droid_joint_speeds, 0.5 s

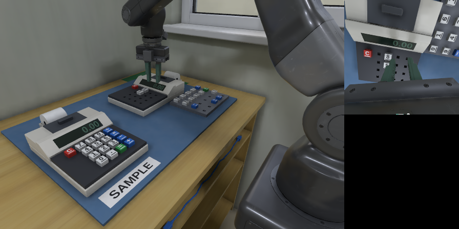R joints 6 48 70 0 62 66, 630 -129 103, 0 0 -100, -95 -31 0, 27. Torso joints 414. Base. Camera 113 409 377, 54 -68 -50, -78 -62 1

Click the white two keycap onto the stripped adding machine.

[0.44, -0.15, 0.33, -0.01, -0.18, -1.82, 0.73, 0.000, 0.000, 0.000, 0.000]
